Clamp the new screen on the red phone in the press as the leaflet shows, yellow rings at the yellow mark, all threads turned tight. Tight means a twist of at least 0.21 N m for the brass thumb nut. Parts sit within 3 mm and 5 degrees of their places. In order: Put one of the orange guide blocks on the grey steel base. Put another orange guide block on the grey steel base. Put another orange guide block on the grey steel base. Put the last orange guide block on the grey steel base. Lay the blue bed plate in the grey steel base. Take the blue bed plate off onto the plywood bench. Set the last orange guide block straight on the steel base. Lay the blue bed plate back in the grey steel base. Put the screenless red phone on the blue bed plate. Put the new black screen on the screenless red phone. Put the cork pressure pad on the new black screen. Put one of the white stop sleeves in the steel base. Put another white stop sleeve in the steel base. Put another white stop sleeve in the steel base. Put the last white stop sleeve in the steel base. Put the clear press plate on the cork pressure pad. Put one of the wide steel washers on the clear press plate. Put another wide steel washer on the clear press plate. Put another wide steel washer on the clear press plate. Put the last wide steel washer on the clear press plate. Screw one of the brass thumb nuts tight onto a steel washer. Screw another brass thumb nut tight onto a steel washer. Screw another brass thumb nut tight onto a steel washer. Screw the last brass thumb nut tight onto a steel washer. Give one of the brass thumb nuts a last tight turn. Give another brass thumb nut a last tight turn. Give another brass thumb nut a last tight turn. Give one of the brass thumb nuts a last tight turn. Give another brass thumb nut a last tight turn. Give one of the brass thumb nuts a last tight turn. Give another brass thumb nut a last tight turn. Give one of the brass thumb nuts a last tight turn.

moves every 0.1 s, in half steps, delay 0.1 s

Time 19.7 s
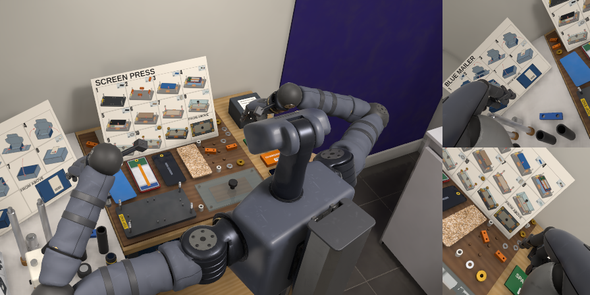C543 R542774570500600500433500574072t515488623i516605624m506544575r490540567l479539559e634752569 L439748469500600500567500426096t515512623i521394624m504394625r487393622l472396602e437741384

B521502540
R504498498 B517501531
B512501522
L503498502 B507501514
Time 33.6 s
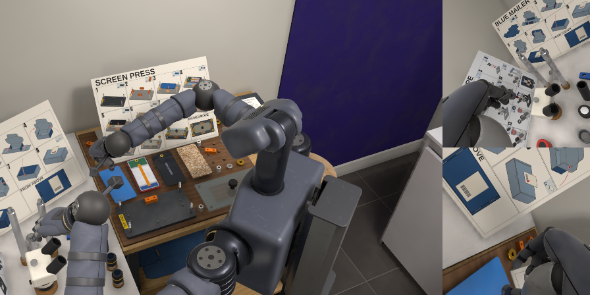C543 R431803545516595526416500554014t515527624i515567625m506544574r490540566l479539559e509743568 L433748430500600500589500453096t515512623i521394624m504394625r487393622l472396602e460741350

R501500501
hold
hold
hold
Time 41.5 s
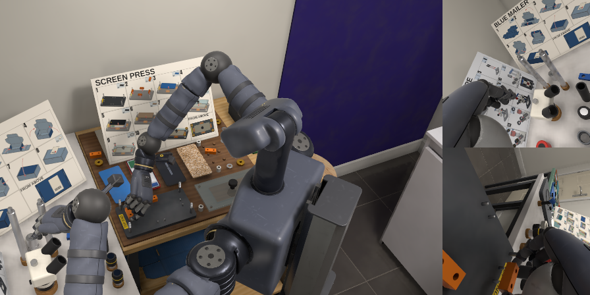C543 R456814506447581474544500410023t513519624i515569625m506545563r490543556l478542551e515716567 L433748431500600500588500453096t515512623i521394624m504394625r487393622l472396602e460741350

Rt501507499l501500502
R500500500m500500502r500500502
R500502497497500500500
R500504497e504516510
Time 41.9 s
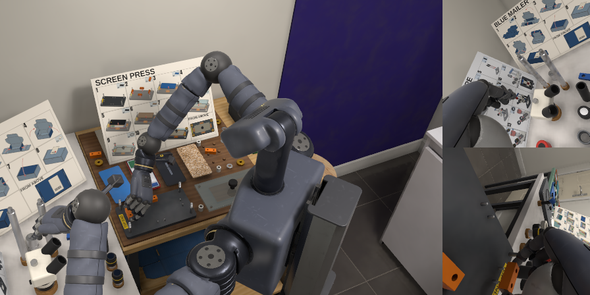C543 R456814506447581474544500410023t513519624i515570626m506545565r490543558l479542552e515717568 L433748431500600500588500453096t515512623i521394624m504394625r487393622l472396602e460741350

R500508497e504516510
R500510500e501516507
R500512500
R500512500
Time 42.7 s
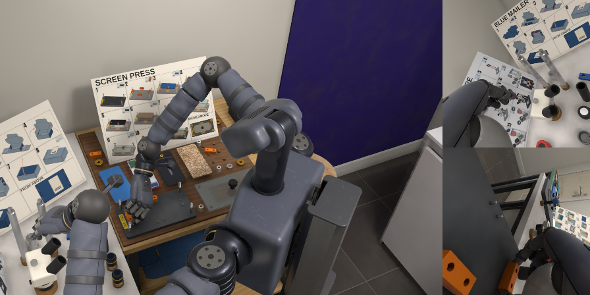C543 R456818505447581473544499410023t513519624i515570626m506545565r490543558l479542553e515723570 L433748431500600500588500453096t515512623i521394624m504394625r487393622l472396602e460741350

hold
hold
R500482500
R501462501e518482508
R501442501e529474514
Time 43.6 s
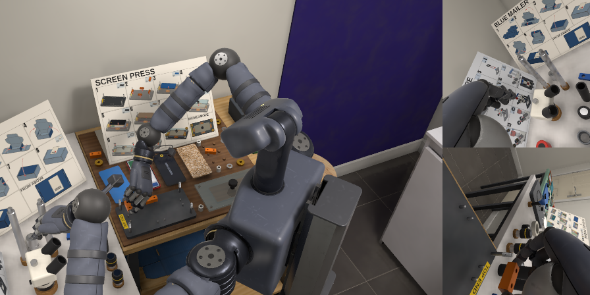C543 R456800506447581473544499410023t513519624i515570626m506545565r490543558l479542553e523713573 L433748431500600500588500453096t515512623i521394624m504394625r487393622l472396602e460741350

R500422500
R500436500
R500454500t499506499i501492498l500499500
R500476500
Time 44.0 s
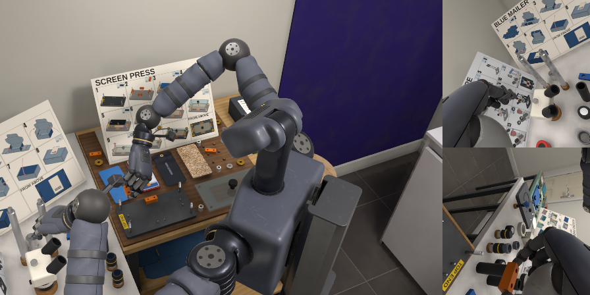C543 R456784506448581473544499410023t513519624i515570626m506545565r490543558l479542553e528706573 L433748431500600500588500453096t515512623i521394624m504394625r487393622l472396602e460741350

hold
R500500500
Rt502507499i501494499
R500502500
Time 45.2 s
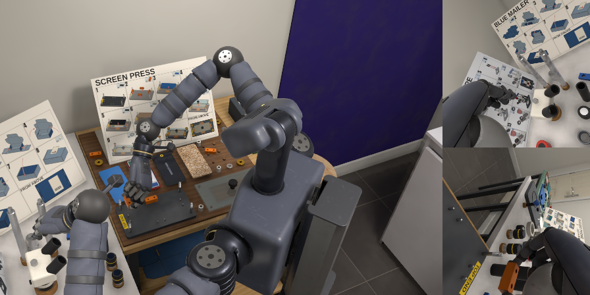C543 R455803506447581473544499410024t513518624i516569625m506545565r490543558l478541553e522720575 L433748431500600500588500453096t515512623i521394624m504394625r487393622l472396602e460741350

R501548499
R500532500
hold
R501504499
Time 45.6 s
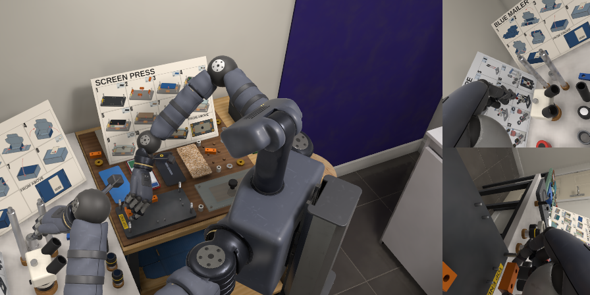C543 R455813506447581473544499410024t513518624i516569625m506545565r490543558l478541553e520726575 L433748431500600500588500453096t515512623i521394624m504394625r487393622l472396602e460741350

hold
hold
hold
R501504501499502501500
R503508503497502500500
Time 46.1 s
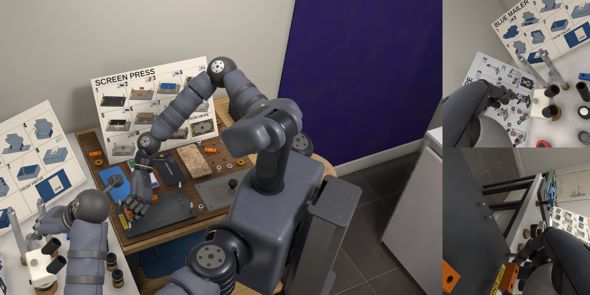C543 R456813505447581473544499410024t513518624i516569625m506545565r490543558l478541553e520726575 L433748431500600500588500453096t515512623i521394624m504394625r487393622l472396602e460741350

R501510501499502499500
R499510501
R500512500
R500512500
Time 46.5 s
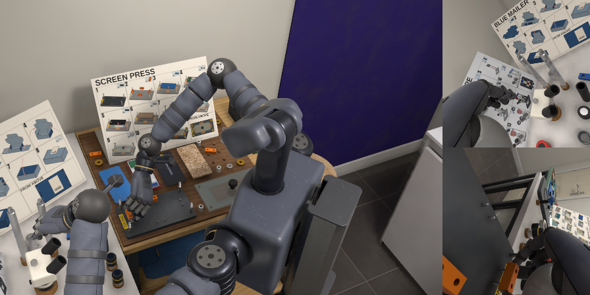C543 R456815506447581473543498410024t513518624i516569625m506545565r490543558l478541553e520728575 L433748431500600500588500453096t515512623i521394624m504394625r487393622l472396602e460741350

R500512500
R501514501t502508499i501493498
R500512500m500500499r499500499
hold
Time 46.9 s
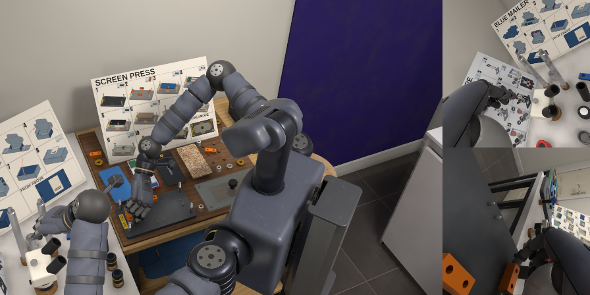C543 R456818506447580473543498410024t512519624i515569625m506545565r490543558l478541553e519730575 L433748431500600500588500453096t515512623i521394624m504394625r487393622l472396602e460741350

Rt502509499i501491498l500501499
Rt501507499i500493499
Ri501493499
Rt501505500i501496500
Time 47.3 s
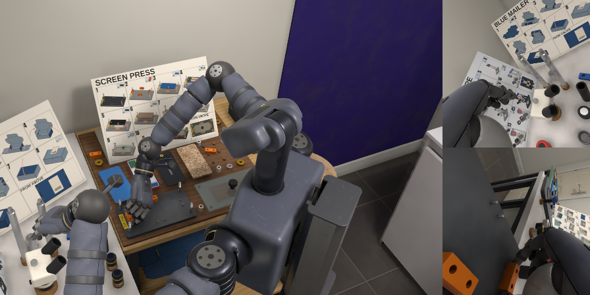C543 R456818506447581473543498410024t512519624i515569625m506545564r490542557l478542552e519730575 L433748431500600500588500453096t515512623i521394624m504394625r487393622l472396602e460741350

Rt500501500i500499500
Rt500499500i500501500l500499500
Rt500497500i500502500
Rt500496500i500503500
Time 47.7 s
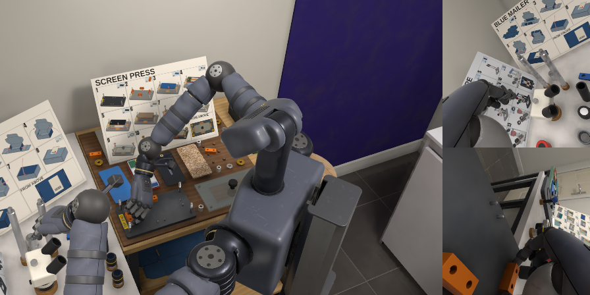C543 R456818506447581473543498410026t512517624i515571626m506545564r489542557l478541552e519730575 L433748431500600500588500453096t515512623i521394624m504394625r487393622l472396602e460741350

Rt501495500i500506500m500500502r500499502l501500501
Rt502498500i500506500m500499505r500498503l501498503
Rt502500500i500505500m500500506r501498504l501499505
Rm500500506r501497504
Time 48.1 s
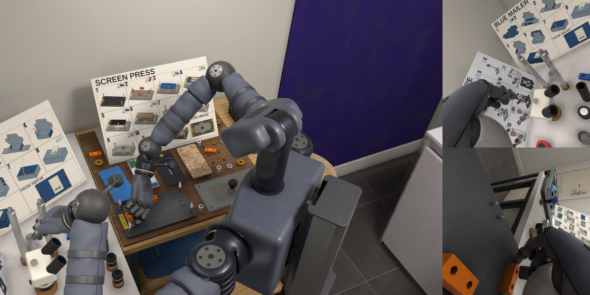C543 R456818506447581473543498410032t513513624i515577626m506544567r490541559l478540554e519730575 L433748431500600500588500453096t515512623i521394624m504394625r487393622l472396602e460741350

Rt501501500m500499505l500500502
Rt501501500m500499504r500500502l500500502
R500498500r500500502
R501492501
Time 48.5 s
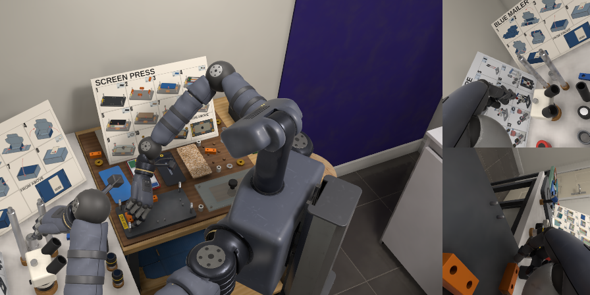C543 R456818506447581473543498410031t514514624i515578626m506543573r490539563l478539557e519730575 L433748431500600500588500453096t515512623i521394624m504394625r487393622l472396602e460741350

R501480501r500500502l500500502
R505468506
R511452515r500501502l501500501
R519440524
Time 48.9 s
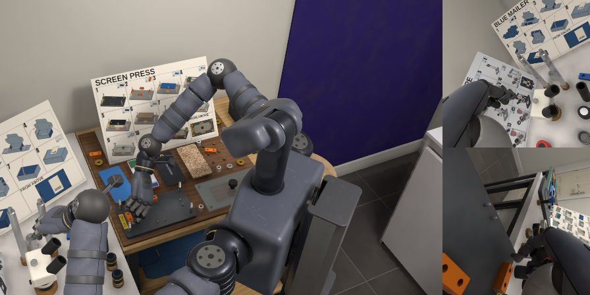C543 R457813507447581473543498410031t515515624i515578626m506543574r490539565l478539559e522725576 L433748431500600500588500453096t515512623i521394624m504394625r487393622l472396602e460741350

R523428528
R524422532e557464522
R524420532e564476526
R522424531e561484523
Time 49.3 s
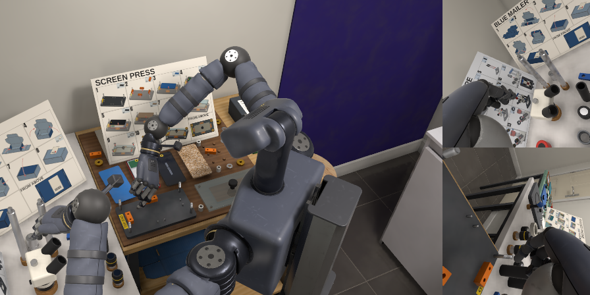C543 R461797513447580473543498410031t515515624i515578626m506543574r491540566l479539559e534717581 L433748431500600500588500453096t515512623i521394624m504394625r487393622l472396602e460741350

R520436525e550488517
R513456518
R505478509
hold
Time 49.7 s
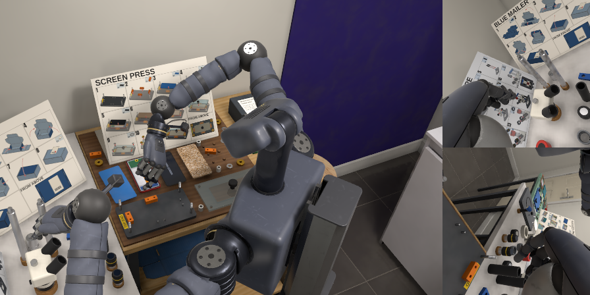C543 R465785518447580473543499410031t515515624i515578626m506543574r491540566l479539559e542714583 L433748431500600500588500453096t515512623i521394624m504394625r487393622l472396602e460741350

hold
hold
hold
R497496494497500503500
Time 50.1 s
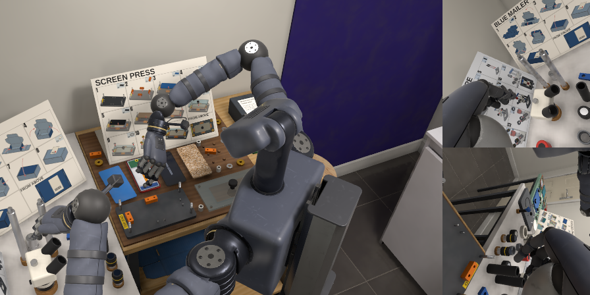C543 R465785518447581473543498410031t515515624i515578626m506543574r491540566l479539559e542714583 L433748431500600500588500453096t515512623i521394624m504394625r487393622l472396602e460741350

R489490485491504505500
R480480478485506511500
R472468472481510515500e500516506
R465458467475514517500e500518506
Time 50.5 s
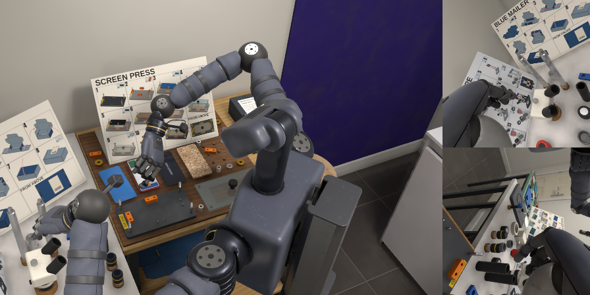C543 R460780513441574468539492408031t515515624i515578626m506543574r491540566l479539559e542717584 L433748431500600500588500453096t515512623i521394624m504394625r487393622l472396602e460741350

R458448465471520521500e502526509
R451438469468526524500e506536513
R447430480465532524500e506542513
R448428496465538521500e511546515
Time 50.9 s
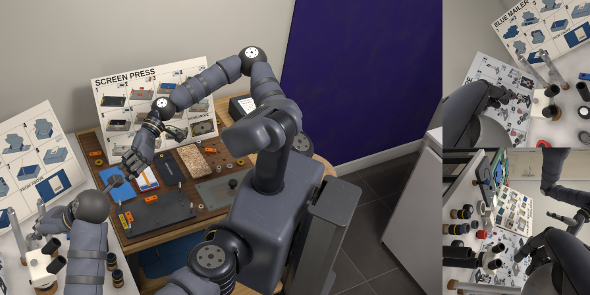C543 R449767507424555466524476406031t515515624i515578626m506543574r491540566l479539559e542723587 L433748431500600500588500453096t515512623i521394624m504394625r487393622l472396602e460741350

R450432513467542517500e513550515
R452440530467548511500e516554515
R459452547470550503500
R470470562476552492500
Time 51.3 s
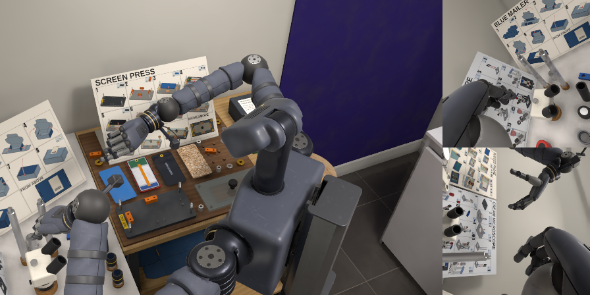C543 R439753513412544483495455411031t515515624i515578626m506543574r491540566l479539559e545733589 L433748431500600500588500453096t515512623i521394624m504394625r487393622l472396602e460741350

R485490570483550483500e528558513
R502512571486544475500e528560510
R523534565491536465500e535556509
R542544556495528459500e535552506
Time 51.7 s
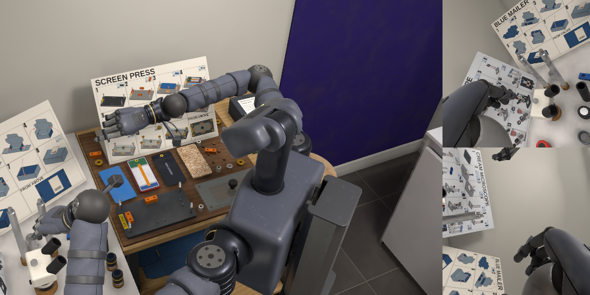C543 R439756529419559506458451424031t515515624i515578626m506543574r491540566l479539559e552744591 L433748431500600500588500453096t515512623i521394624m504394625r487393622l472396602e460741350

R563552543500518452500e537544505
R580558530501506448500e537538502
R595554517503494446500e535532501
R607548506504484448500e538530501
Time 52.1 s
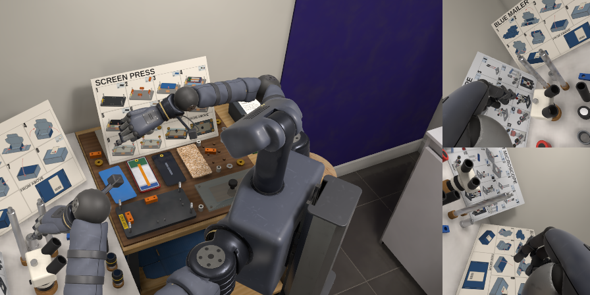C543 R456769536447584511439471426031t515515624i515578626m506543574r491540566l479539559e560753592 L433748431500600500588500453096t515512623i521394624m504394625r487393622l472396602e460741350

R616540498504476451500e537526499
R619530492505468455500e534520499
R618520491504464459500e530518497
R615512491502462463500e530514497
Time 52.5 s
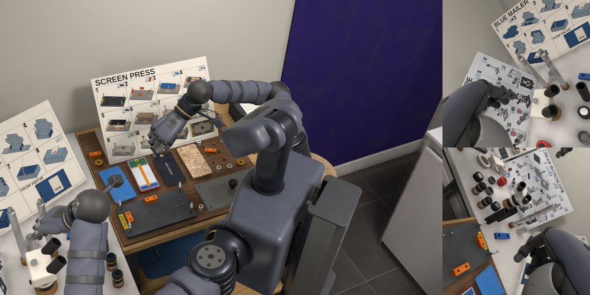C543 R483776535474597506451492413031t515515624i515578626m506543574r491540566l479539559e568758592 L433748431500600500588500453096t515512623i521394624m504394625r487393622l472396602e460741350

R609504493502460469500e527512497
R601498496500460473500e526510499
R588494496500464479500e519508497
R574494498500468482500e514506498
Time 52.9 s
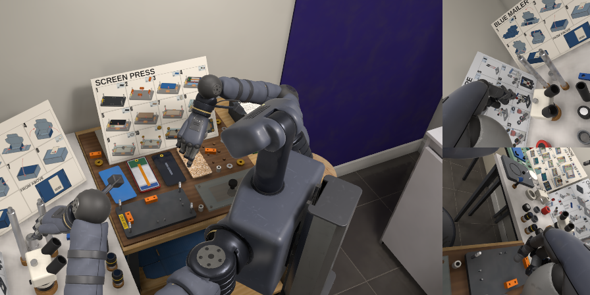C543 R506776533492600502477500403031t515515624i515578626m506543574r491540566l479539559e575760591 L433748431500600500588500453096t515512623i521394624m504394625r487393622l472396602e460741350

R559494500498474486500e511504498
R544494501499480490500e507504499
R528496502499486493500
R513498502
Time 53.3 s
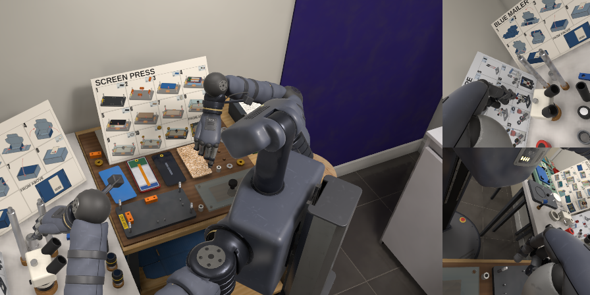C543 R516775533499600500493500400031t515515624i515578626m506543574r491540566l479539559e577760591 L433748431500600500588500453096t515512623i521394624m504394625r487393622l472396602e460741350

R503500500
hold
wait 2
R499506511501500499500t500507500i500494500
R500516527t500511500
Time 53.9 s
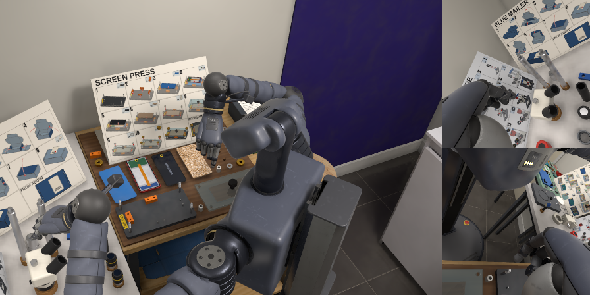C543 R517775534500600500494500400031t515515624i515578626m506543574r491540566l479539559e578760591 L433748431500600500588500453096t515512623i521394624m504394625r487393622l472396602e460741350

R500528545503500495500
R500538559503500492500t500503500i500494500
R499546571503500489500i500497500
R498552579505500488500t500502500i500494499r499500499
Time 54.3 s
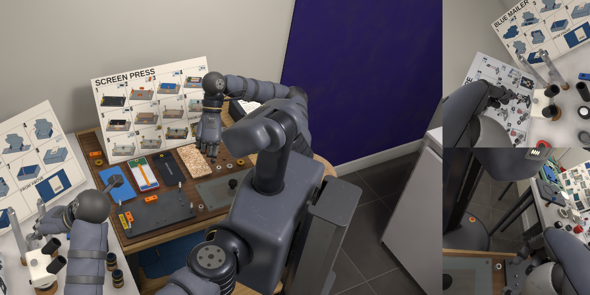C543 R517782544504600502494502400018t515524624i515571626m506543574r491540566l479539559e583760590 L433748431500600500588500453096t515512623i521394624m504394625r487393622l472396602e460741350

R498552582506500486500t500502500i499498499r499500500
R498552582508500488500t501503499i500495499
R498554582508498488500t501508498i501491498m500500498r500501498l500500498
R498554585506500486500t500502500i500499500m500500501r500501500l500499500
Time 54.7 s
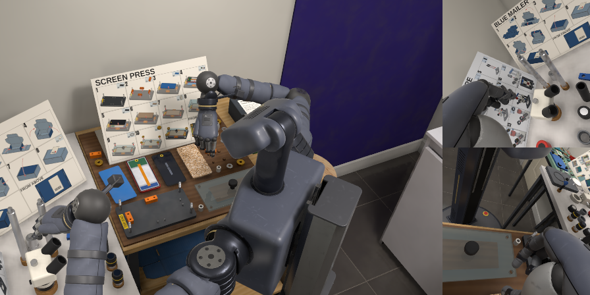C543 R517793562514599505494506400014t515526624i515567625m506543574r490540566l479539559e583762590 L433748431500600500588500453096t515512623i521394624m504394625r487393622l472396602e460741350

R497554583506500486500t500506499i500496499m500500499r500501498l500500499
R497552581506500489500t499496501i499505501m500500501r500500501l500500501e479510500
R499548574506498489500t500496501e479498503
R498540564508498491500e479498503
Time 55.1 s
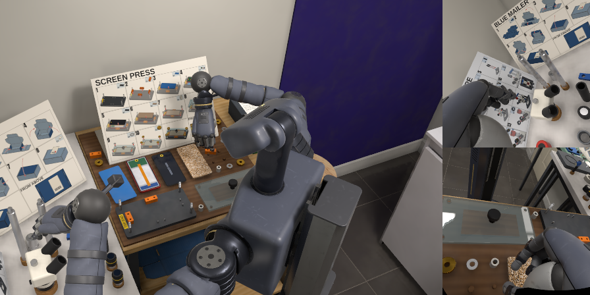C543 R517805580524597509495510401010t515529623i515565624m506543573r490540565l478539559e579764590 L433748431500600500588500453096t515512623i521394624m504394625r487393622l472396602e460741350

R497530548505500493500e483500502
R498520534503500495500e487492504
R499510517e491494502
R500502506
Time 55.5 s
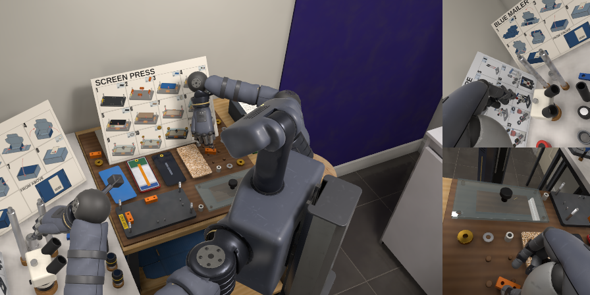C543 R517811590529595511496513401015t515526624i515567625m506543574r490540566l478539559e576763590 L433748431500600500588500453096t515512623i521394624m504394625r487393622l472396602e460741350

hold
hold
R497492497500510503500
R497484494500520503500
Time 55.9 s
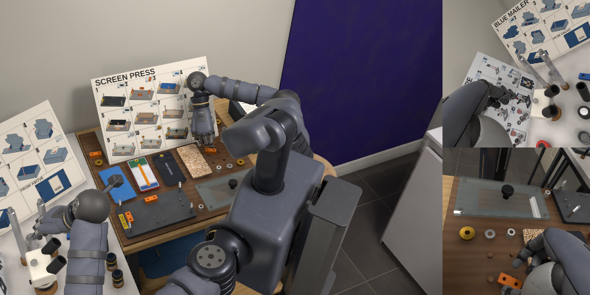C543 R517810590528595511493513401015t515526624i515567625m506543574r490540566l478539559e576763590 L433748431500600500588500453096t515512623i521394624m504394625r487393622l472396602e460741350

R496472490500532506500
R494462487498544510500
R492454485498556513500
R492450483499562511500
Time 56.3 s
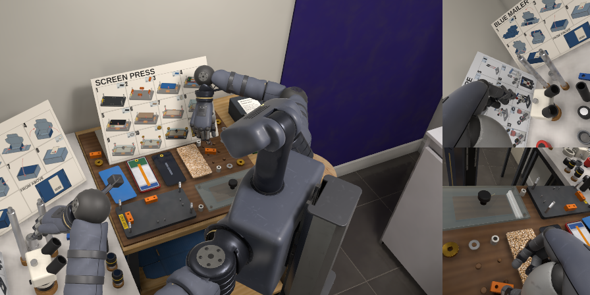C543 R515803587525597502462511408015t515526624i515567625m506543574r490540566l478539559e584758590 L433748431500600500588500453096t515512623i521394624m504394625r487393622l472396602e460741350

R492448483501564513500
R491446481501564513500
R493446480502564511500
R493446480505564512500
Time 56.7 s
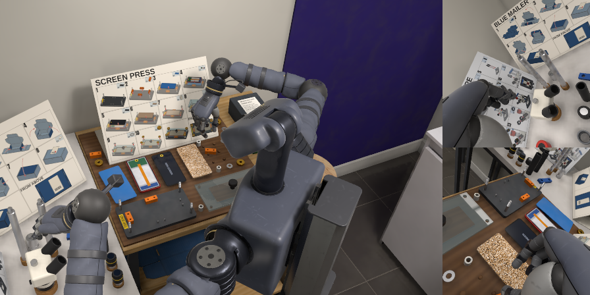C543 R513792583515599494424508436015t515526624i515567625m506543574r490540566l478539559e599747587 L433748431500600500588500453096t515512623i521394624m504394625r487393622l472396602e460741350

R493446480508564512500
R491446478507564510500
R491448478507564510500
R490448480508564509500e535460474
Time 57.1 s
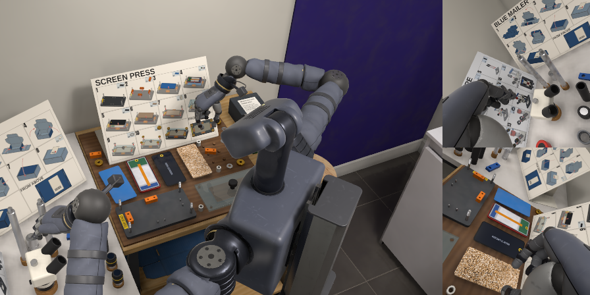C543 R511780578505600495402504479015t515526624i515567625m506543574r490540566l478539559e611733581 L433748431500600500588500453096t515512623i521394624m504394625r487393622l472396602e460741350

R491452481508558506500e521480484
R492458483507550505500
R494470487505540503500
R496480493504528502500
